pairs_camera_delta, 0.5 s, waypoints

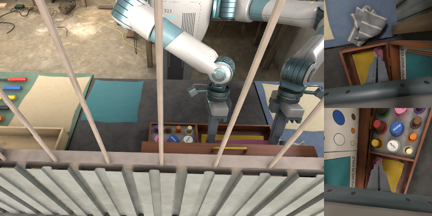R 173 109 789, 0 85 53, 4 -53 85, 2. L 392 113 783, -1 85 53, -3 52 -85, 2. Base. Camera 784, -1 -64 -77

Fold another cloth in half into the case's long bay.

R: position x=+2 y=+0 z=+43 rotation rx=+1.3 ry=+0.1 rz=-0.1 grip=-2 | L: position x=+1 y=+0 z=+42 rotation rx=+1.7 ry=+0.0 rz=+0.0 grip=-2 | base forward=+0 left=+0 turn_left=+0.0
